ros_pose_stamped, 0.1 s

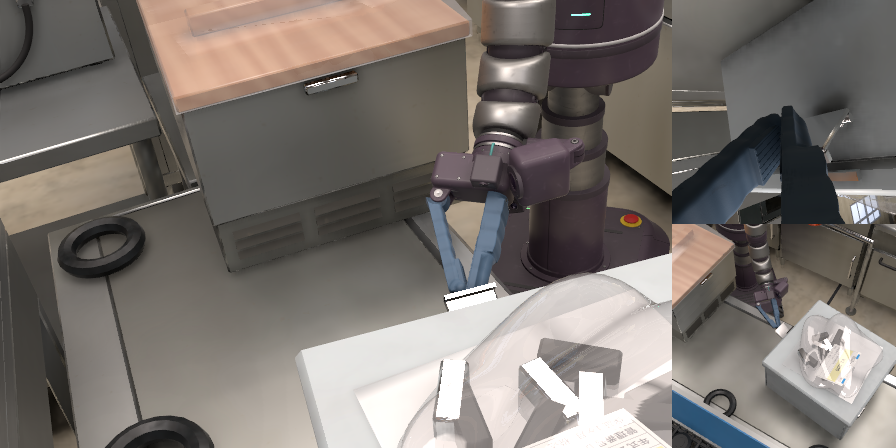R 780 15 758, 87 3 -49, -2 100 3, 0. Camera 1431 226 1392, -70 -39 -59, -40 91 -13
pose: {position: {x: 0.7800, y: 0.0147, z: 0.7581}, orientation: {x: -0.001, y: 0.864, z: 0.015, w: 0.503}}
gripper: {position: 0.0000}

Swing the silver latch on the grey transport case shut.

pose: {position: {x: 0.7897, y: 0.0216, z: 0.7818}, orientation: {x: -0.001, y: 0.864, z: 0.015, w: 0.502}}
